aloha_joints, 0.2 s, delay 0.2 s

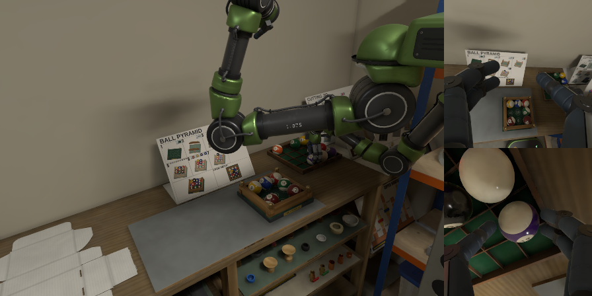R joints -12 18 94 -23 -79 -146, 618 -151 51, 0 0 -100, -91 41 0, 58, tips 0 -38 146, 12 37 147, -12 37 147. L joints 45 72 128 105 -105 136, 467 324 670, 83 -16 -53, -12 -99 11, 47, tips 0 33 145, 12 -32 147, -12 -32 146. Torso joints 647. Base. Camera -300 839 741, 80 -41 -43, -49 -87 -8
[0.793, 1.248, 2.227, 1.830, -1.841, 2.379, 0.38, 0.000, 0.033, 0.145, 0.012, -0.032, 0.147, -0.012, -0.032, 0.146, -0.206, 0.307, 1.646, -0.397, -1.373, -2.547, 0.46, 0.000, -0.038, 0.146, 0.012, 0.037, 0.147, -0.012, 0.037, 0.147, 0.647, 0.000, 0.000, 0.000]

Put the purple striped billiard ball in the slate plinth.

[0.793, 1.248, 2.227, 1.830, -1.841, 2.379, 0.38, 0.000, 0.033, 0.145, 0.012, -0.032, 0.147, -0.012, -0.033, 0.146, -0.205, 0.306, 1.647, -0.392, -1.371, -2.557, 0.36, 0.000, -0.033, 0.146, 0.012, 0.029, 0.147, -0.012, 0.032, 0.147, 0.647, 0.000, 0.000, 0.000]
